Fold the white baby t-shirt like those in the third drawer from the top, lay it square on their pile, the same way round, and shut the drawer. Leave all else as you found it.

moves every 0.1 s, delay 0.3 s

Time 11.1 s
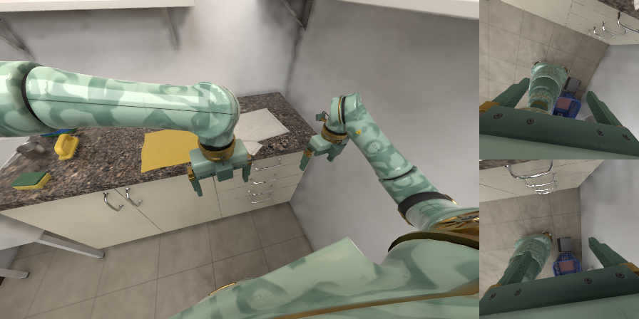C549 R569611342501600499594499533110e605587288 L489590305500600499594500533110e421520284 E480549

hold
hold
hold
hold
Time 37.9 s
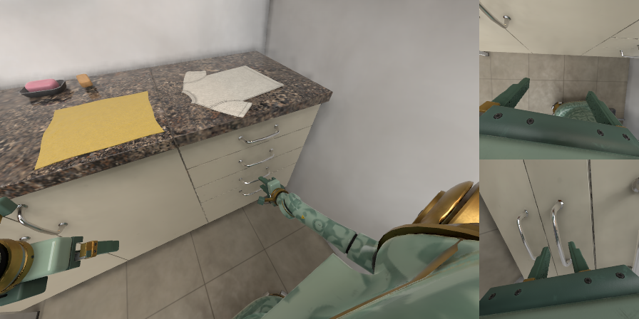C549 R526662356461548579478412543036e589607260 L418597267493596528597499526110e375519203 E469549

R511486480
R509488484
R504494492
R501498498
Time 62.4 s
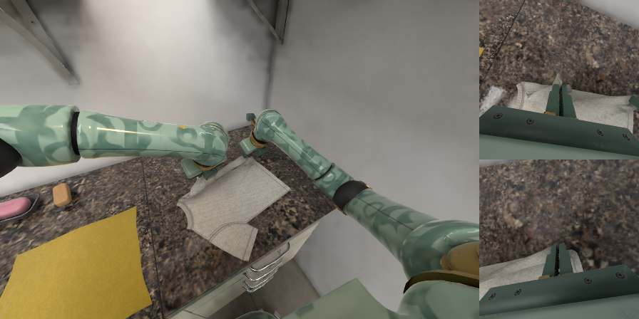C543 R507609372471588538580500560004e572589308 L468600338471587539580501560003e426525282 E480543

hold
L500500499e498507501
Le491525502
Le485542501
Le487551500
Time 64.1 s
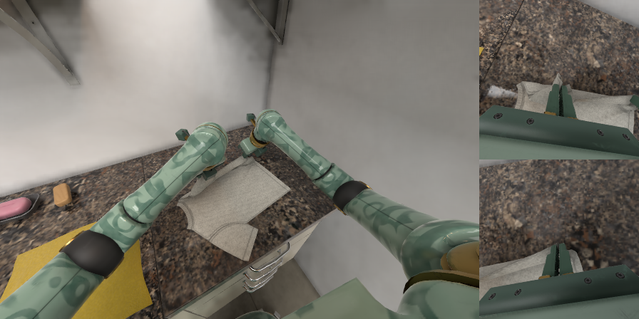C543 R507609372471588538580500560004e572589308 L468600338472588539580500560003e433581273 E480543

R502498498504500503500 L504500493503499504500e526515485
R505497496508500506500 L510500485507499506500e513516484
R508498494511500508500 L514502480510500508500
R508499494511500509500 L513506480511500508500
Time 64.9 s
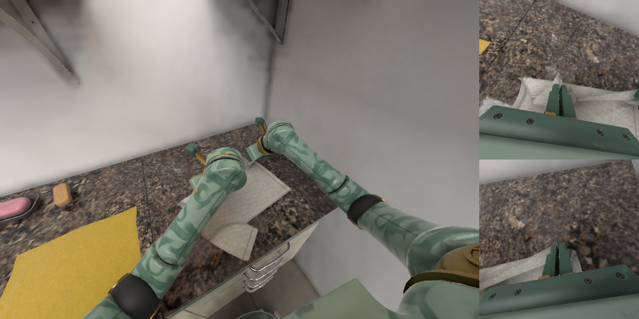C543 R509608369461577550580501560004e580593301 L473602330462577551580499560004e451598260 E480543

R504506497505500503500 L505516491504500503500
R504506498504500502500 L504516492503500502500
R503505499 L502512495
hold
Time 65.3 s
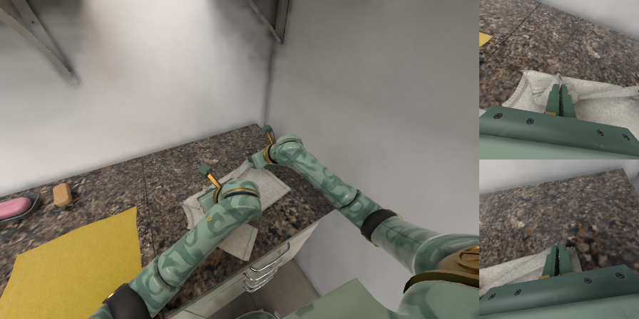C543 R511611368455568558580501560004e587597292 L476608325456567559580500560004e447602255 E480543

L496503498
hold
Le497500501
Le492496506
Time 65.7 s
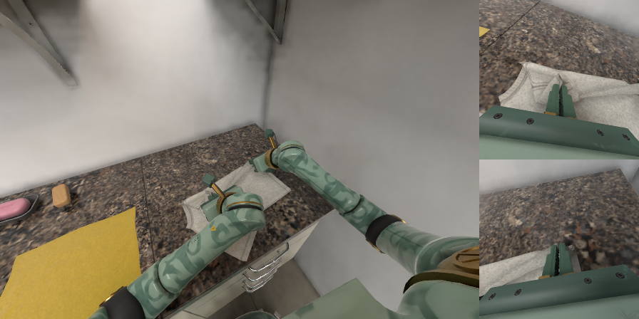C543 R512613367454566560580500560004e587599289 L477611323455566561580499560004e445603254 E480543

Le487489513
R498500500 L498501500500500500500
R498500500
hold
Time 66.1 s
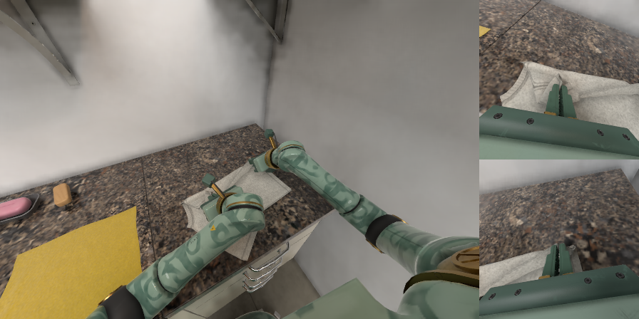C543 R512612367454566560580500560004e588599289 L477612323455566561580499560004e445603255 E480543

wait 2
R499500501
R499501501 L498502500
Re500497498 L498503500499500500500e497495499
Re499493495 Le495489499
R499500500e498489493 Le493484499
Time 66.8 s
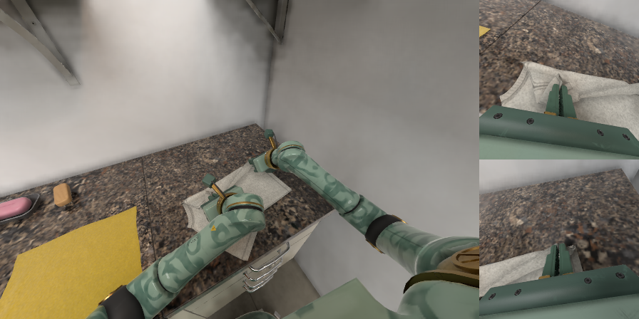C543 R512613367454566560580500560004e588599289 L478612324455565561580499560004e445603255 E480543

Re498488492 Le492481498
Re498486492 Le492479498
Re497484491 Le493477498
Re497483491 L499501499e493475498
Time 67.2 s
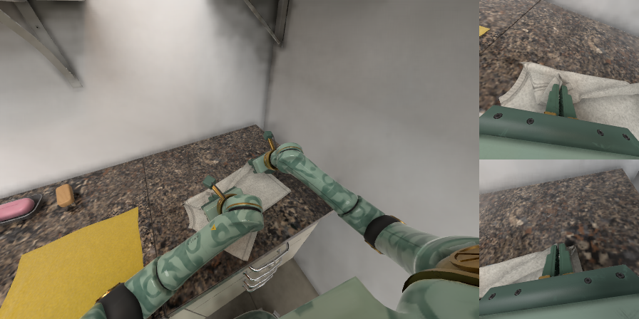C543 R512616368455566560580500560004e588599289 L477615325455566561580499560004e443602255 E480543

Re497484492 Le494476498
R500500499500500500500e497485493 L499501499e496479498
Re497487494 Le497481498
Re497489496 L500500499e498485499
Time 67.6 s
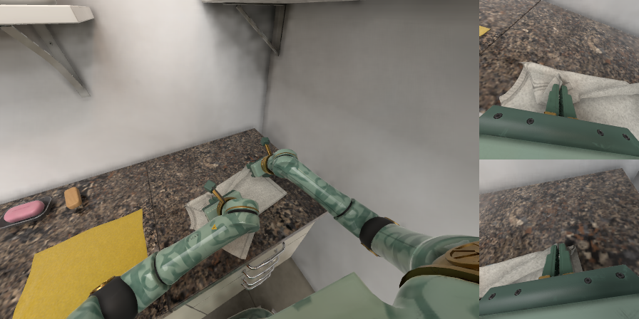C543 R511624371455566560580500560004e585601288 L476624328455566561580499560004e440601258 E480543

R500499500e498492497 Le499489499
Re499495499
L499500500
hold
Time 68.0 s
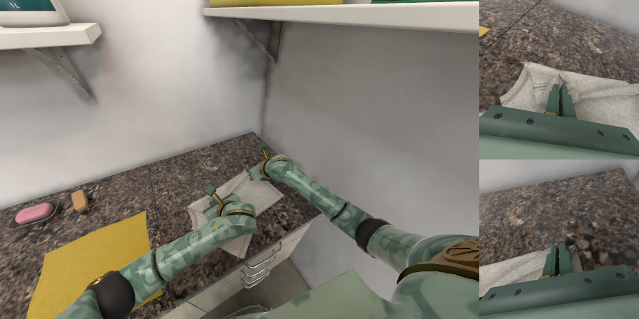C543 R510632374454566560580500560004e583603288 L475631330455566561580499560004e438599260 E480543

hold
hold
R498498499500500499500 L497493503499500499500
R496498499 L493487507497500499500
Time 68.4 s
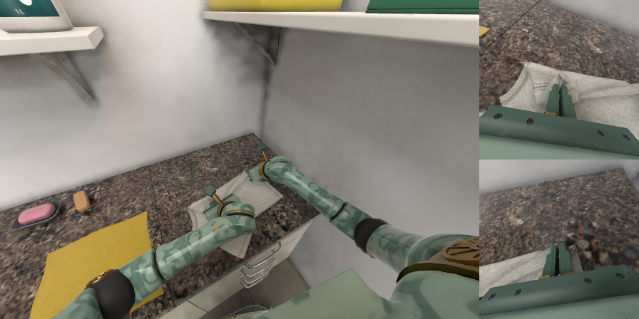C543 R510633374455566560580500560004e583603288 L475632330455566560580499560004e437599260 E480543

R496497499 L489484511495500498500
R497498500499500500500 L487484514494500496500
R497498501 L485486517494500495500
R497498501 L484489519493500495500e491485513
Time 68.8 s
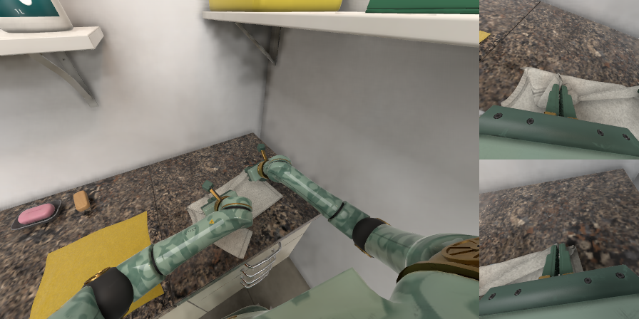C543 R509632374455566560580500560004e582603289 L473629332456568559580500560004e437598261 E480543

L484493518494500495500e491484513
R498499500 L485495516495500496500e492487510
L491497510497500497500e495493506
Le498497503
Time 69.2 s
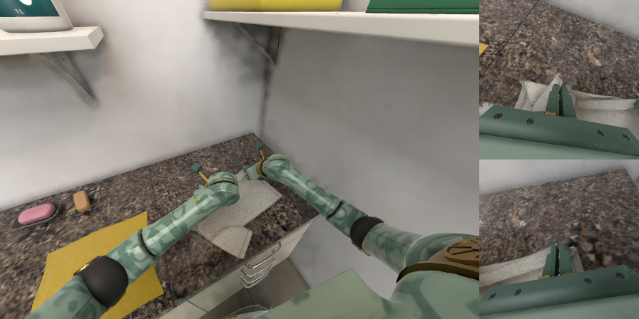C543 R507632374455567559580500560004e581603289 L467624340461576552580500560003e434594265 E480543

R500499500
hold
hold
hold
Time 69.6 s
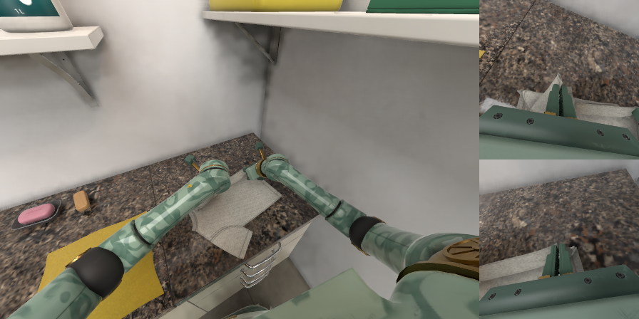C543 R507632374455567559580500560004e581603290 L464623344464580549580500560003e431590268 E480543

R496499504497500496500 L491500510498500500500
R491498508493500493500 L483499522497500499500
R488498512490500492500 L479501528497500498500
R489499512489500492500 L480505528498500497500
R490501511489500491500 L481509527498500498500
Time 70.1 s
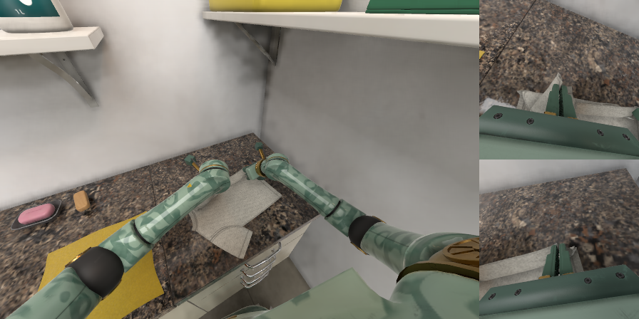C543 R506632375456568558580500560004e579602291 L463623345464580548580500560003e431589269 E480543

R490503511489500491500 L483512525498500498500
R490504511489500492500 L485515522498501498500
R490505510489500492500 L486516520499501498500
R492506509491500492500 L490516516499500498500
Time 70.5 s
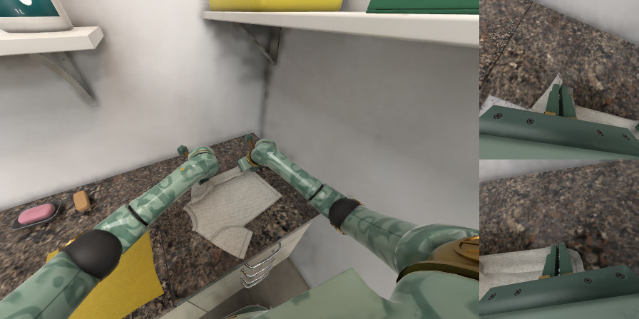C543 R502632380465581547580499560004e569598301 L454625357466583544580501561003e431582274 E480543

R494506507493500493500 L492515512
R496506505494500495500 L495512508
R498505502495500496500 L498509504
R499503500497500497500 L499505501
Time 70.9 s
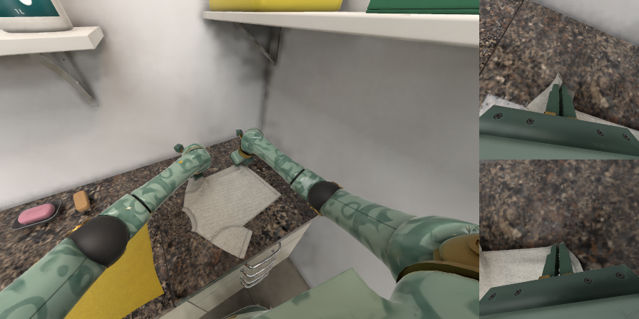C543 R498634385475591534580500560004e556591310 L448632366468585542580500560003e435577277 E480543

hold
hold
hold
hold
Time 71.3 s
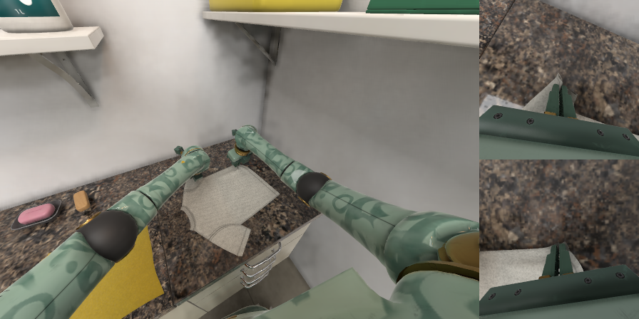C543 R497637386481595527580499560004e549586313 L447636368468585542580500560003e439575279 E480543

R500500500
R501500501500500500530 L500500500500500500530
R503500502
R505500503
R505499504
R505499503
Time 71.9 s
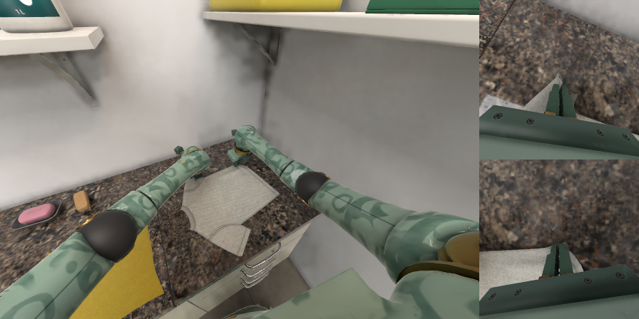C543 R497637387481595527580499560015e548586313 L447636368468585542580500560006e439575279 E480543

L500500499
hold
R500499500
hold
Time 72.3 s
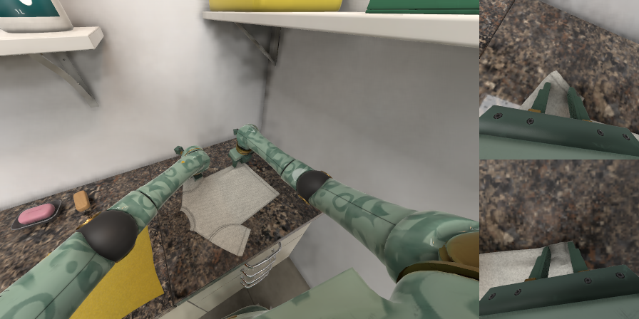C543 R499637388481595526580499560034e549585313 L447636368468585542580500560033e439575279 E480543

hold
R502489499 L502490498
R503478498500499501500 L504479496
R504473497 L505473495e485497500
R505476497499500500500 L504475494e488496501
